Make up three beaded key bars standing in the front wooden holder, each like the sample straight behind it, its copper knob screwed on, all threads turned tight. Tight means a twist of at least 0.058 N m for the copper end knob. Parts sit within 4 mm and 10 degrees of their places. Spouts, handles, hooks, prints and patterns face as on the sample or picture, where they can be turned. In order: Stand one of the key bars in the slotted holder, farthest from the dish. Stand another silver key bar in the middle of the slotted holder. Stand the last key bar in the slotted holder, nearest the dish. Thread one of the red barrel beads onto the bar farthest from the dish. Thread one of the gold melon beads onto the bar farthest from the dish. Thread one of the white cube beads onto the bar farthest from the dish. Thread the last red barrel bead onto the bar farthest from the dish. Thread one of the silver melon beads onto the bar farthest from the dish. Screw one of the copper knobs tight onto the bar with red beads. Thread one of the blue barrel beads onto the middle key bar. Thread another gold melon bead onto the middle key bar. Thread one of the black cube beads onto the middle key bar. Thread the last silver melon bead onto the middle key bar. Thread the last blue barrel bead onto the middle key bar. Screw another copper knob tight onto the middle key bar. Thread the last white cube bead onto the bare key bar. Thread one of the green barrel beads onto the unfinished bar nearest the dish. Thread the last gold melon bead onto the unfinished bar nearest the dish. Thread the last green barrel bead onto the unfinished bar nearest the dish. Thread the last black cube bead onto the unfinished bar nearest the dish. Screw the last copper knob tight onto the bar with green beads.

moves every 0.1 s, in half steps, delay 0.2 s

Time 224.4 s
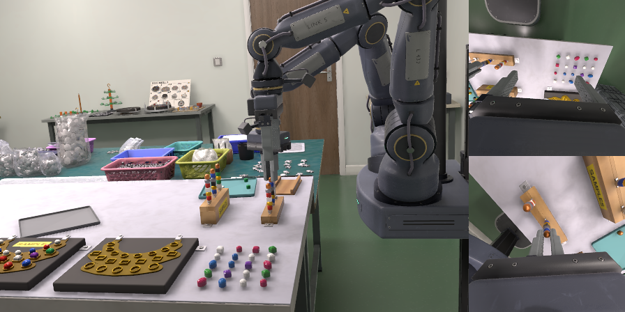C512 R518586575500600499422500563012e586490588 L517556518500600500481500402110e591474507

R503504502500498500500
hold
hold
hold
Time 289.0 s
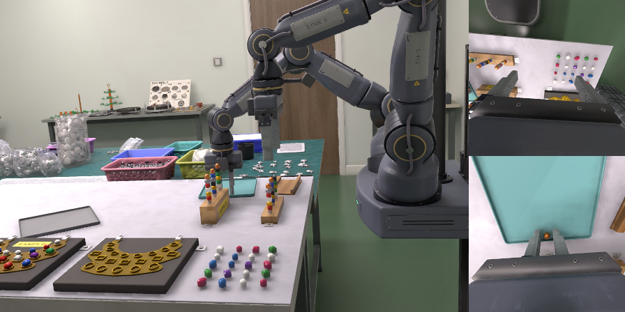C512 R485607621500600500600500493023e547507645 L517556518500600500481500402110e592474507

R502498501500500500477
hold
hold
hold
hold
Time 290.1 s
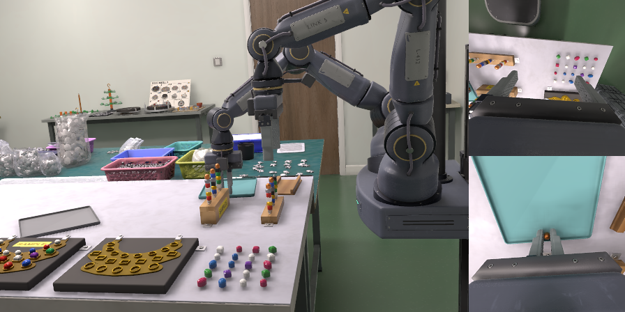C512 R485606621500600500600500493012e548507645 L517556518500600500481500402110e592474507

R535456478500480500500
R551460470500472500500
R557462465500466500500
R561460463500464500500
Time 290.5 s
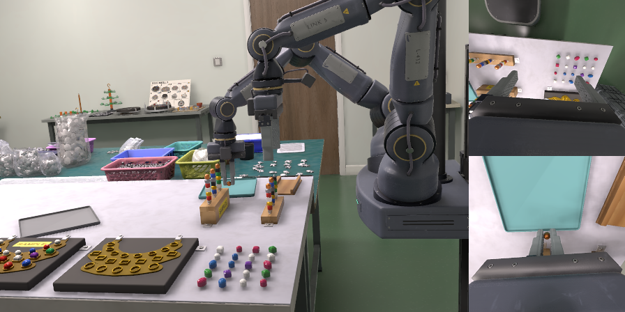C512 R489598618500600500600500501012e552501645 L517556518500600500481500402110e592474507

R562460461498464499500
R562460461498464499500
R557462462501464498500
R553466464501464498500
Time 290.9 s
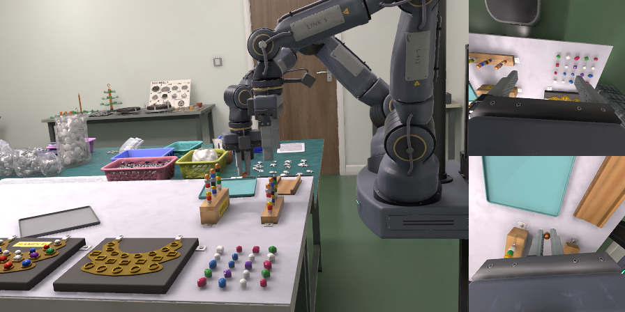C512 R501589611500600500597500526012e560492646 L517556518500600500481500402110e591474507

R545476465500464500500
R533486467500464500500
R522494469498464499500
R519498470498464499500
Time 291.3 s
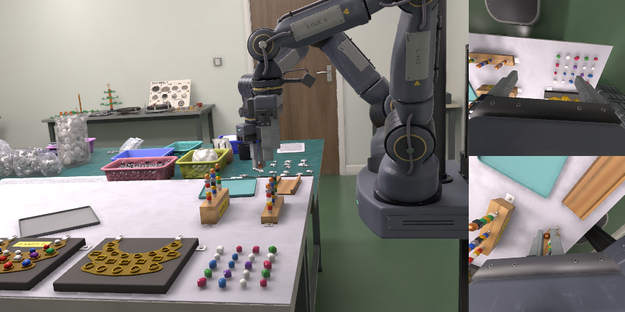C512 R512583603500600500586500551012e566487646 L517556518500600500481500402110e591474507

R519500470500464500500
R519500470500464500500
R518498471500466500500
R516498474500468500500
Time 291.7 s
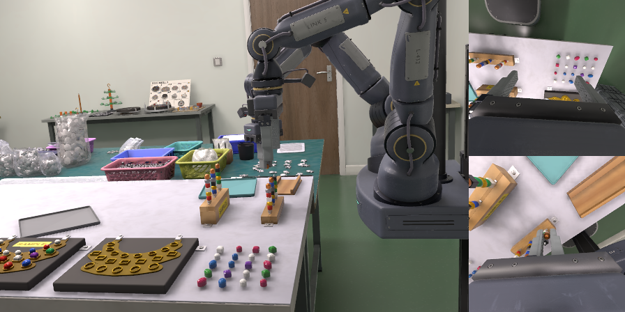C512 R516582596500600500569500572012e566487645 L517556518500600500481500402110e591474507

R514498481499476502500
R508500489499478502500e499498494
R505500494500448500500
R502498497500412500500
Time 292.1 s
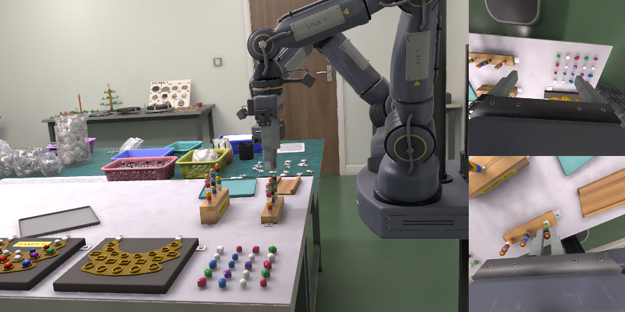C512 R520582590500600500551500586012e565488643 L517556518500600500481500402110e591474507

R501498498500394500500
R501500498500392500500
R504500498500390500500
R504498498498400499500
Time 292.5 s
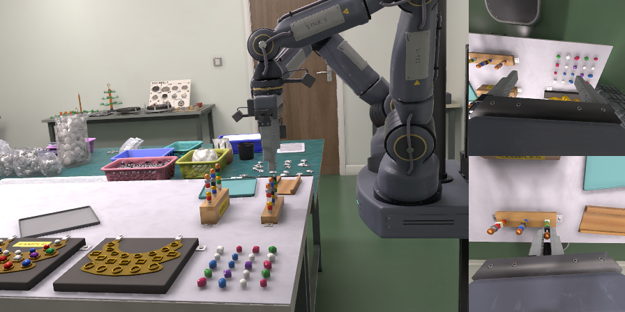C512 R520582589500600500499500600012e562490646 L517556518500600500481500402110e591474507

R503498500498436499500
R502498501500476500500
hold
hold
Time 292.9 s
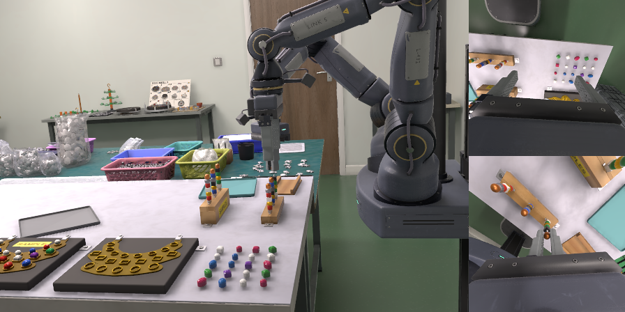C512 R520582588501600500436501577012e559494650 L517556518500600500481500402110e591474507

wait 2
R502502501
R502506501
R503510502
R504512501
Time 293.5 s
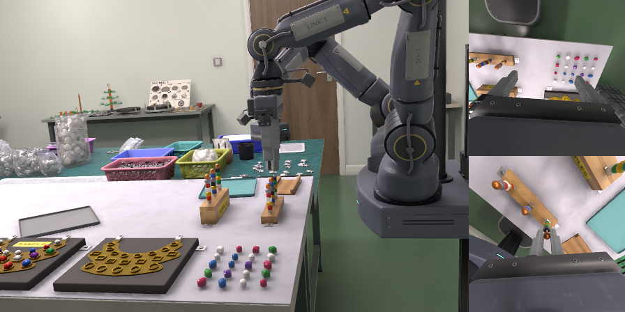C512 R520582588500600500435500576012e559494650 L517556518500600500481500402110e591474507

R504510501
R502508501
R502508501
R502506501
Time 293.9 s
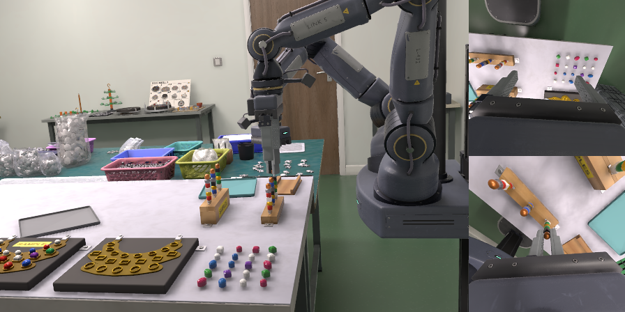C512 R520585588501600500435500576012e558495649 L517556518500600500481500402110e591474507

hold
hold
R502502504500546500500
R502502504500592500500
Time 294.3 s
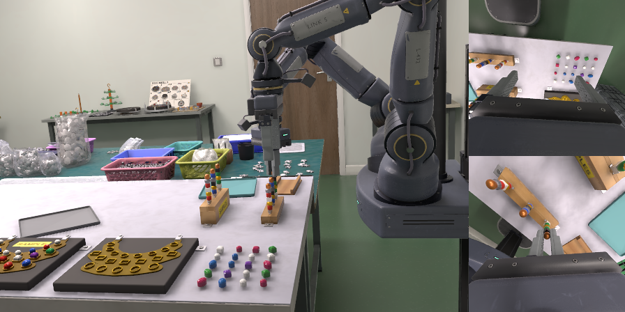C512 R520586588500600500435500576012e558495649 L517556518500600500481500402110e591474507

R502502504500610500500
R502502504500612500500
R502502504500614500500
R502502504500614500500
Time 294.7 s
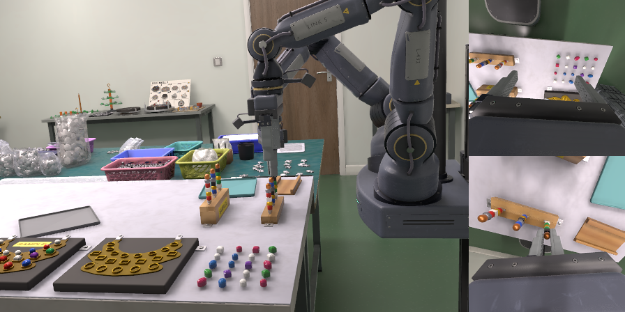C512 R520586589500600500492500600012e560492646 L517556518500600500481500402110e591474507

R505502504500614500500
R505502504502614501500
R505502504502614501500
R505502504500614500500
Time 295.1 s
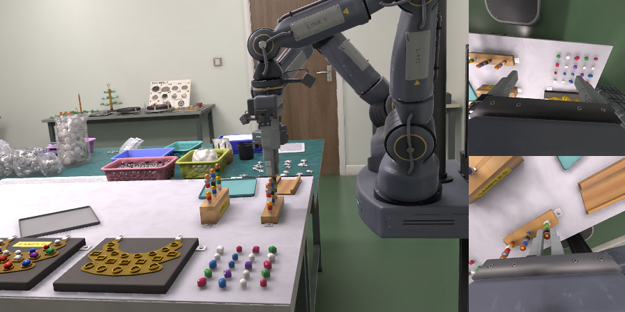C512 R520586590500600500568500574012e564488642 L517556518500600500481500402110e591474507

R506502502500612500500
R506502502500612500500
R506502502500612500500e521486461
R504502501500612500500
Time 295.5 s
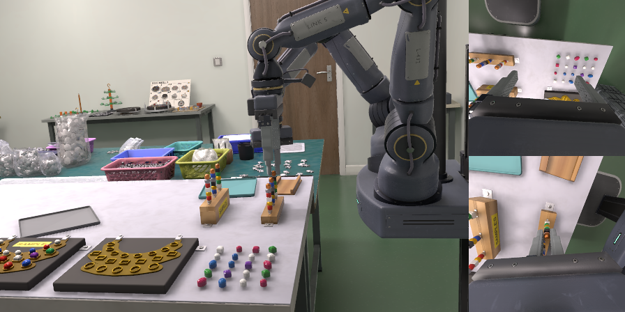C512 R521586590500600500600500500012e568485636 L517556518500600500481500402110e591474507

R506502499500614500500
R506502499500614500500
R504502498500614500500
R504502498500612500500
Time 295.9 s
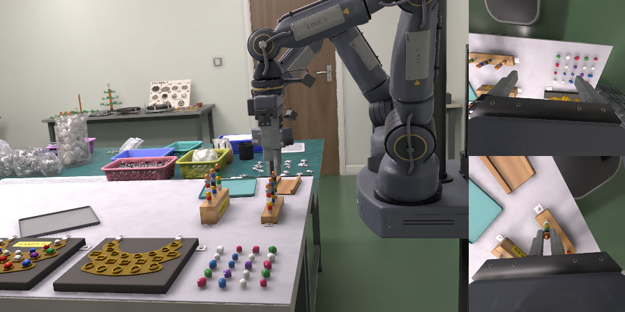C512 R521586590500600500568500426012e572482628 L517556518500600500481500402110e591474507

R504502498500614500500
R503502500500614500500
R501502498500614500500
R501502498500612500500
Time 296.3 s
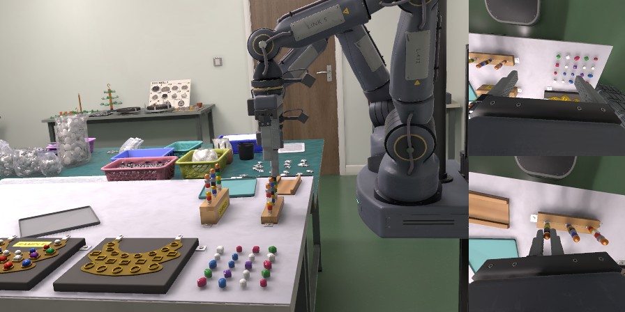C512 R521586589500600500492500400012e576481621 L517556518500600500481500402110e591474507

R501502498500612500500
R501502498500614500500
R500502500500614500500
R500502500500616500500
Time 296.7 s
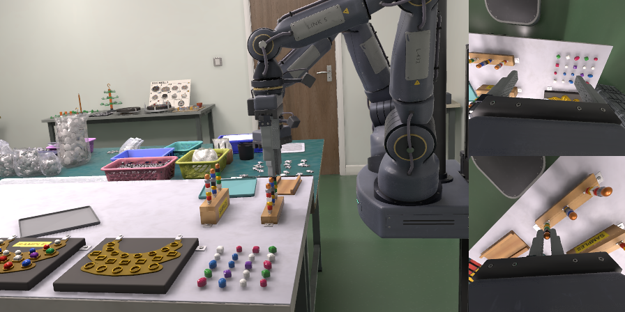C512 R521586588500600500422500438012e580481612 L517556518500600500481500402110e591474507

R499502502500612500500
R499502502500614500500e519516447
R500502503500614500500
R500502503502606501500
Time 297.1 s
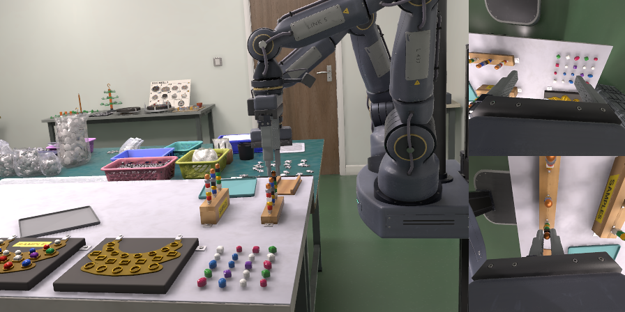C512 R520586588500600500401500515012e583483603 L517556518500600500481500402110e591474507

R502502501500566500500
R502502501500526500500
hold
hold
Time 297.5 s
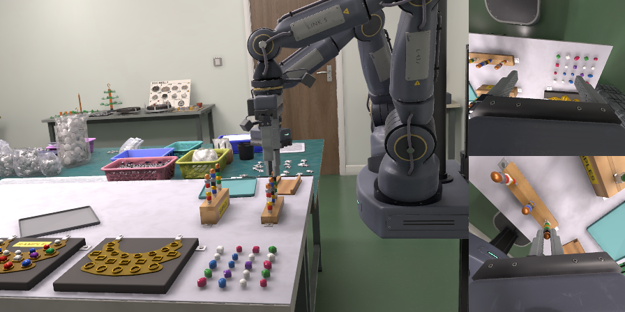C512 R520586589500600500428500569012e586486594 L517556518500600500481500402110e591474507

R503502500500500500510
R502502501499500502507
hold
hold
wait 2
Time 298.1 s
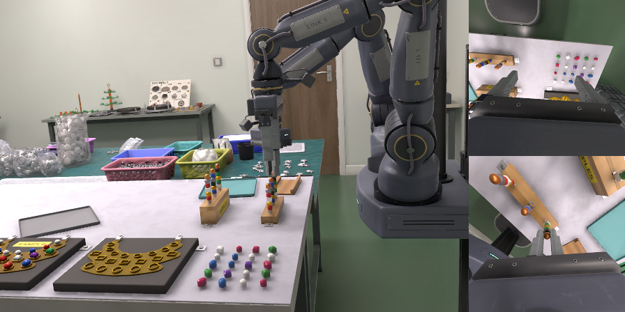C512 R520586589500600500428500570012e586486594 L517556518500600500481500402110e591474507

R504498501500492500500
R504498501500454500500
R503498502500412500500
R502498504500390500500
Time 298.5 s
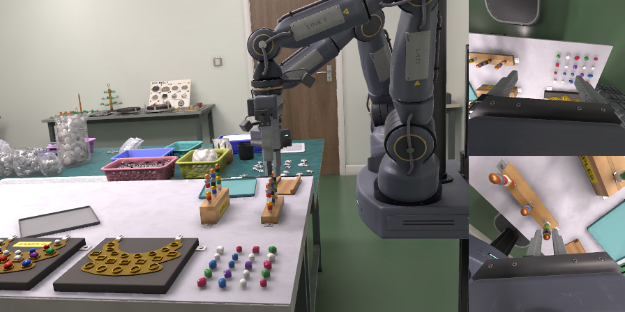C512 R520586588500600500427500568019e586486594 L517556518500600500481500402110e591474507

R502498501500386500500
R502498501500388500500
R502498501500388500500
R503498502500390500500
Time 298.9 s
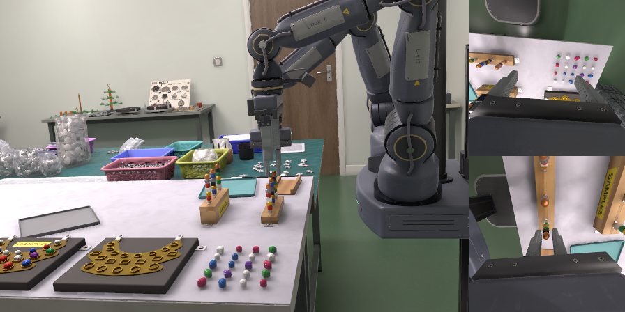C512 R520586589500600500400500502019e583483603 L517556518500600500481500402110e591474507

R503498502498388499500
R503498502498390499500
R502498501499386502500
R503498500499386502500
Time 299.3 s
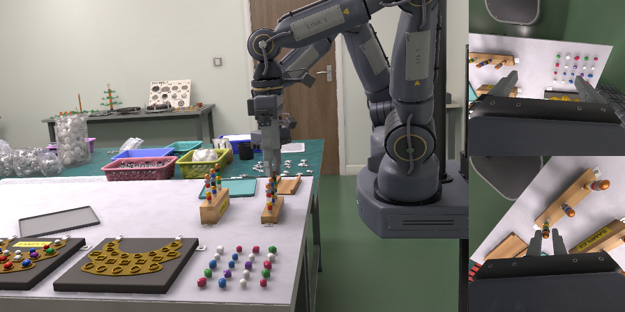C512 R520586589500600500431501428019e579481612 L517556518500600500481500402110e591474507

R503498502500386500500
R503498502500390500500
R503500502500388500500
R503500502500388500500
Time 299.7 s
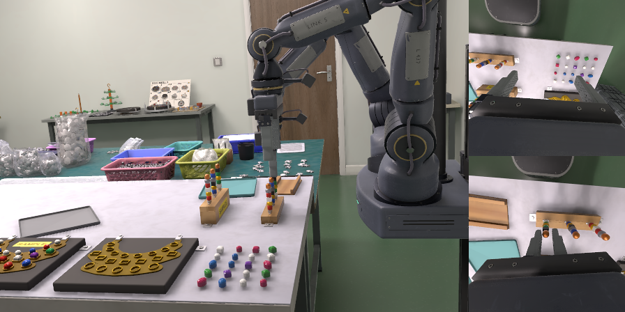C512 R520586589500600500507500400019e575481621 L517556518500600500481500402110e591474507

R503498502500386500500e485508528
R502498501500388500500
R502498501500388500500
R503498502500390500500
